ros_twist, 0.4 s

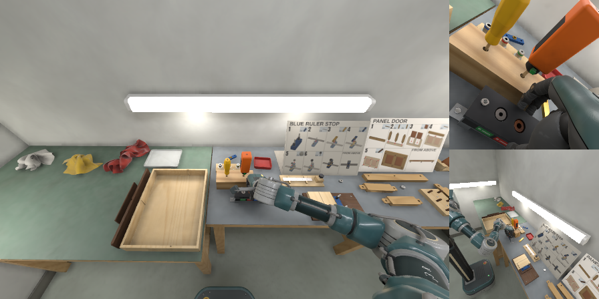R 490 -121 84, 2 0 -100, 100 -1 2, 45, tips 15 14 124, 24 74 125, 6 74 125, -10 42 56, -22 42 51. Base. Head 0 45. Camera 135 -4 712, 70 0 -71, 0 -100 0

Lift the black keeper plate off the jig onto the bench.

twist: {linear: {x: 0.000, y: 0.000, z: 0.022}, angular: {x: 0.00, y: 0.00, z: 0.00}}
gripper: {position: 0.030}
thumb: {thumb_x: 0.000, thumb_y: 0.000, thumb_z: 0.000}
index: {index_x: 0.000, index_y: 0.000, index_z: 0.000}
middle: {middle_x: 0.000, middle_y: 0.000, middle_z: 0.000}
ring: {ring_x: 0.000, ring_y: 0.000, ring_z: 0.000}
little: {little_x: 0.000, little_y: 0.000, little_z: 0.000}
cmd_vel: {linear: {x: 0.000, y: 0.000}, angular: {z: 0.000}}
head: {pan: 0.00, tilt: 0.00}
